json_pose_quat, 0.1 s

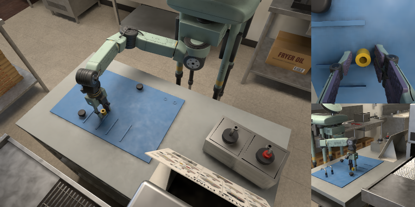R 687 -281 928, 0 0 -100, -100 0 0, 42. Base. Camera 1031 275 1774, -49 -33 -81, -50 86 -5
{"arm": {"position": [0.687, -0.281, 0.928], "rotation": [0.001, 0.706, -0.708, -0.002], "gripper": 0.042}, "base": [0.000, 0.000, 0.000]}

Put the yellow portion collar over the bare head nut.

{"arm": {"rotation": [0.000, 0.706, -0.708, -0.002], "gripper": 0.016}}
